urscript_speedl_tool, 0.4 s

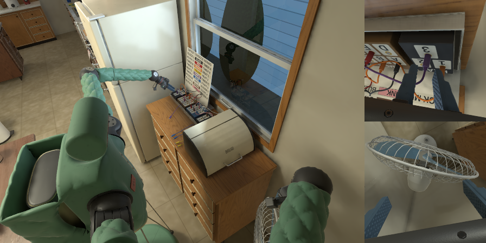R 271 713 281, 0 100 0, -29 0 96, 110. L -173 1042 1521, 69 72 5, -10 3 99, 24. Base. Camera 1142, -6 68 73, 100 9 0

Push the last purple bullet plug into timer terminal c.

speedl(in_tool([-0.002, -0.001, 0.001, 0.00, 0.00, 0.00]), a=5) # right
rq_move(0) # right
speedl(in_tool([-0.051, -0.049, -0.097, -0.01, 0.53, -0.45]), a=5) # left
rq_move(199) # left
set_base([0.000, 0.000, 0.000])
